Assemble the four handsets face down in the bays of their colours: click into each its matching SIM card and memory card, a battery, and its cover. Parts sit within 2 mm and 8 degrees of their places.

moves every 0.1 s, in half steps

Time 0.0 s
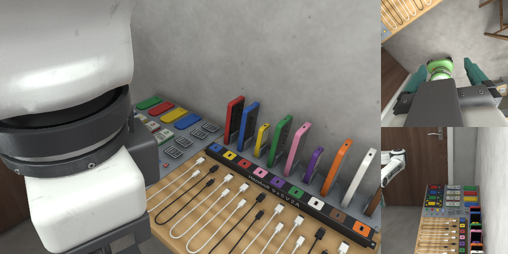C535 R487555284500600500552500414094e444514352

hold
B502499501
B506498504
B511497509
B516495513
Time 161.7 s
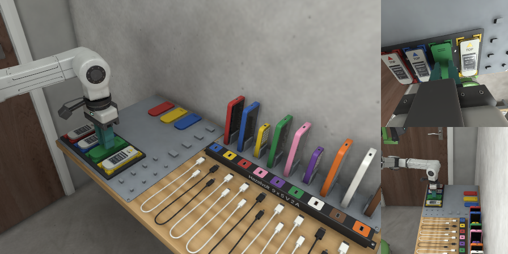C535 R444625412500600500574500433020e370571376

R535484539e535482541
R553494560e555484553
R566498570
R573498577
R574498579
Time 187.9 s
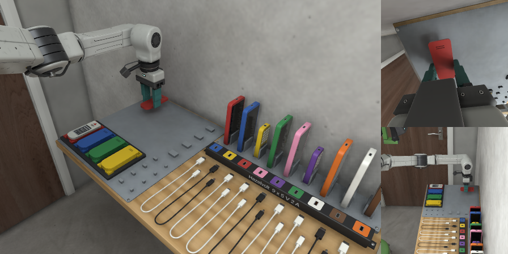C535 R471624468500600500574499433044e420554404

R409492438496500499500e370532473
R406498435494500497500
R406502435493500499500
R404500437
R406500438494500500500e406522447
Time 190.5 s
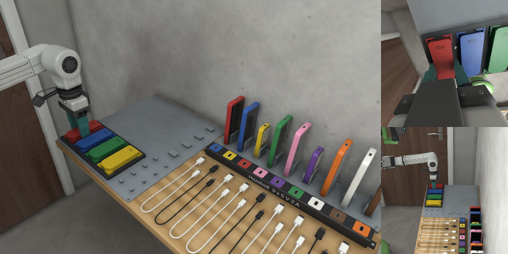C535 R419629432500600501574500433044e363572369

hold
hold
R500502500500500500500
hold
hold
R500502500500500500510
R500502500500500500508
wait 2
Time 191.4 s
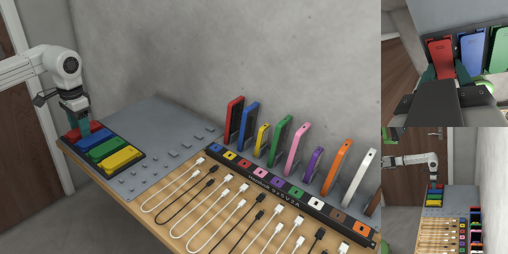C535 R419630432500600500574500433054e364572370

R504494504
R510482510
R511478511
R507486507
hold
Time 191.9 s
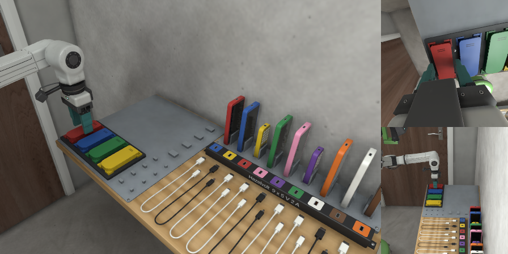C535 R421627434500600500574500433052e365570372

hold
R499500499500500500468
hold
hold
hold
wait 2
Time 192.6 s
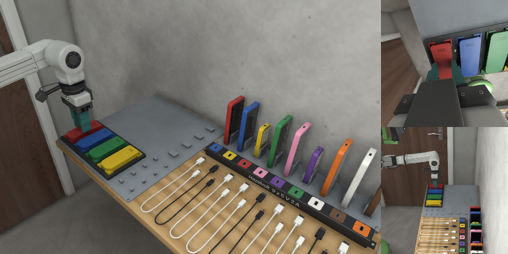C535 R420627434500600500574500433028e365570372

hold
hold
hold
R500502500
R500506500
R500514500
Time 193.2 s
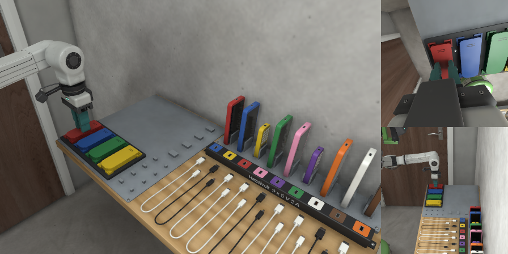C535 R420628434500600500574500433020e365571372

R500518500
R500522500
R500528500
hold
hold
R501514499e500500500
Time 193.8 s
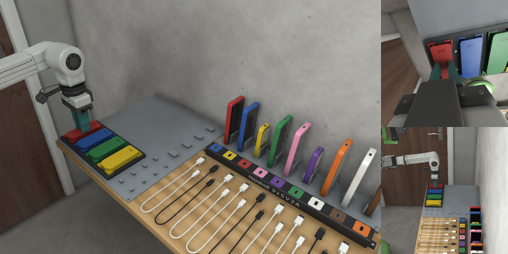C535 R420628434500600500574500433020e365571372

R501504499
R501502499
hold
hold
R500486500500500500540
R501468499500500500540
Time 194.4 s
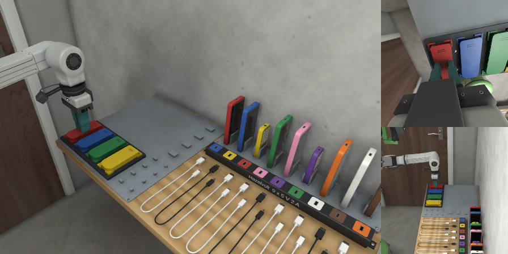C535 R420627434500600500574500433020e365570372

R506450489500500500540
R512442477500500500540
R513440473500500500540
R514442475500500500540e484468510
R513454479500500500540e483460514
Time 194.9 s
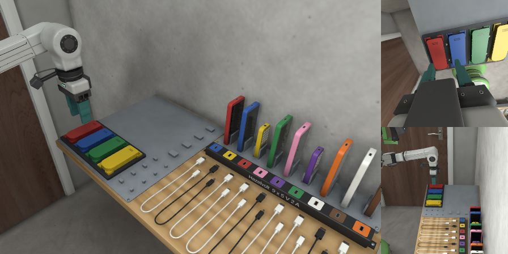C535 R423613429500600501574501433054e362565374

R507468485500500500540e487466513
R504484490
hold
hold
hold
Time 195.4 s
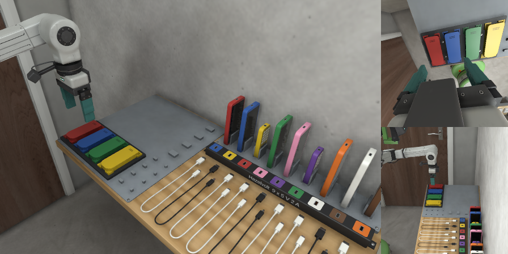C535 R424609427500600501574501433094e360561375

hold
hold
hold
hold
hold
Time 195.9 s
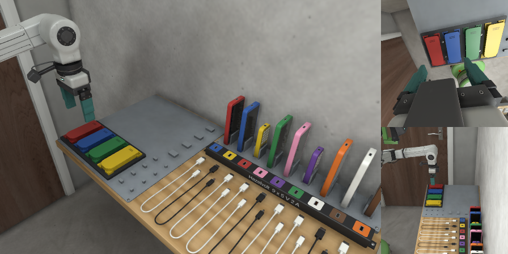C535 R424609427500600501574501433094e360561375

R500500500
hold
hold
hold
hold
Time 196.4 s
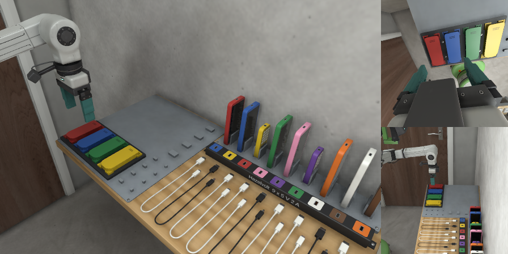C535 R424609427500600501574501433094e360561375

done
